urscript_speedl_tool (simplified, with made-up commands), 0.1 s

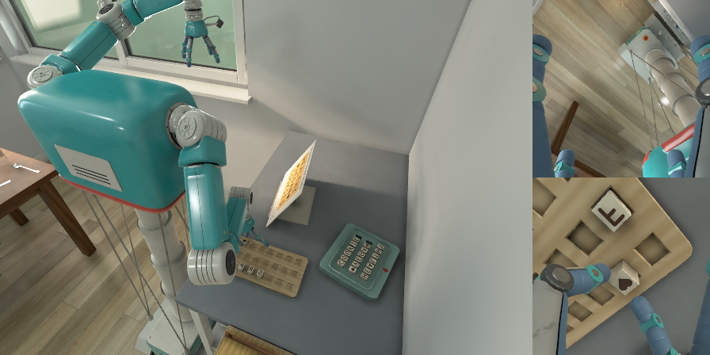R -88 847 645, -1 100 -1, 38 2 93, 28, tips 0 -21 123, 94 0 110, 0 20 123, -94 0 111. L -245 326 1072, 0 100 0, 92 0 -39, 126, tips 0 73 123, 73 0 123, 0 -73 123, -73 0 123. Base. Camera 894, 0 65 76, 100 0 0

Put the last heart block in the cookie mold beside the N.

right: speedl(in_tool([0.008, 0.006, 0.040, 0.00, 0.00, 0.00]), a=5)
right: rq_move(199)
right: set_thumb([0.000, 0.000, 0.000])
right: set_index([0.000, 0.000, 0.000])
right: set_middle([0.000, 0.000, 0.000])
right: set_ring([0.000, 0.000, 0.000])
left: speedl(in_tool([0.000, 0.000, 0.000, 0.00, 0.00, 0.00]), a=5)
left: rq_move(0)
left: set_thumb([0.000, 0.000, 0.000])
left: set_index([0.000, 0.000, 0.000])
left: set_middle([0.000, 0.000, 0.000])
left: set_ring([0.000, 0.000, 0.000])
set_base([0.000, 0.000, 0.00])
